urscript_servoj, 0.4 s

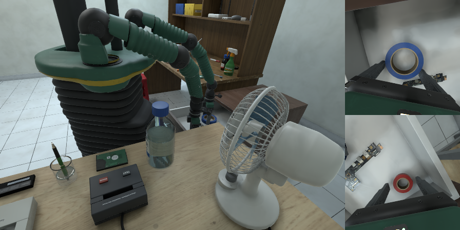R joints -27 105 25 52 -51 32 55, 421 105 612, 0 0 -100, 17 -98 0, 86. L joints 18 102 4 50 -9 27 0, 515 322 610, 0 0 -100, 17 -98 0, 110. Torso joints 734. Base. Camera 380 -775 1297, -9 84 -53, 99 13 4
servoj([-0.4640, 1.8254, 0.4383, 0.9045, -0.8815, 0.5600, 0.9672]) # right
rq_move(56) # right
servoj([0.3074, 1.7866, 0.0774, 0.8799, -0.1649, 0.4773, -0.0022]) # left
rq_move(0) # left
set_torso([0.734])
set_base([0.000, 0.000, 0.0000])

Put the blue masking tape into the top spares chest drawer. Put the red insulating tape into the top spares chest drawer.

servoj([-0.4186, 1.5324, 0.4169, 1.2661, -0.9221, 0.5332, 1.1076]) # right
servoj([0.3111, 1.4713, 0.0628, 1.2782, -0.1616, 0.3959, 0.0202]) # left
set_base([0.000, 0.000, -0.0001])
